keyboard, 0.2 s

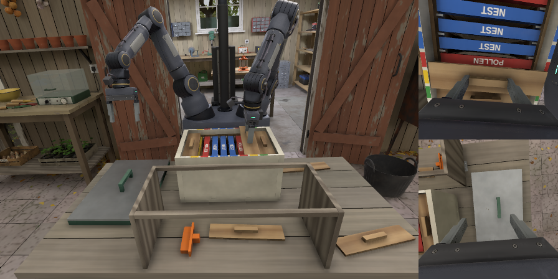R -355 297 858, -1 97 -26, -100 0 4, 92. L 146 402 870, -6 100 6, 4 -6 100, 79. Base. Camera 639, -2 43 90, 100 5 0

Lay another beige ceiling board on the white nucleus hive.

L> d1 f10 s1 k1 x10
